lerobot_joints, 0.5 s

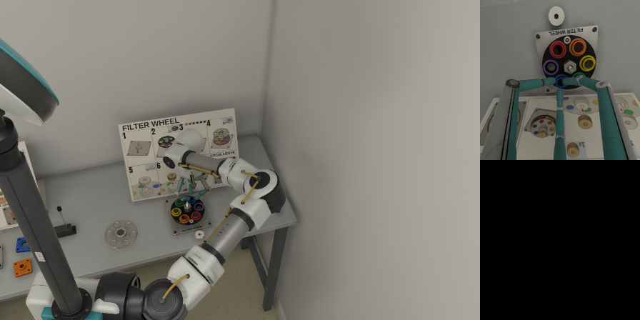R joints 108 39 -117 104 98 -71 -15, 597 -175 57, 0 1 -100, 24 97 1, 19, tips 0 -17 198, 12 7 197, -13 7 197. Torso joints 351. Base. Camera -454 -385 1531, 64 3 -76, 8 -100 4
{"j1.pos": 107.9, "j2.pos": 38.8, "j3.pos": -116.7, "j4.pos": 104.1, "j5.pos": 97.9, "j6.pos": -70.7, "j7.pos": -15.1, "grip.pos": 11, "thumb_x.pos": 0.0, "thumb_y.pos": -17.4, "thumb_z.pos": 197.5, "index_x.pos": 12.3, "index_y.pos": 7.2, "index_z.pos": 196.7, "middle_x.pos": -13.5, "middle_y.pos": 7.4, "middle_z.pos": 196.9, "t1.pos": 351.1, "forward.pos": 0.0, "left.pos": 0.0, "turn_left.pos": 0.0}

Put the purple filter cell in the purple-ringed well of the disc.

{"j1.pos": 111.2, "j2.pos": 49.5, "j3.pos": -117.0, "j4.pos": 102.0, "j5.pos": 99.5, "j6.pos": -75.2, "j7.pos": -27.9, "grip.pos": 21, "thumb_x.pos": 0.0, "thumb_y.pos": -24.5, "thumb_z.pos": 199.3, "index_x.pos": 20.8, "index_y.pos": 12.2, "index_z.pos": 199.0, "middle_x.pos": -21.6, "middle_y.pos": 12.6, "middle_z.pos": 199.0, "t1.pos": 352.9, "forward.pos": 0.1, "left.pos": -0.1, "turn_left.pos": 0.0}
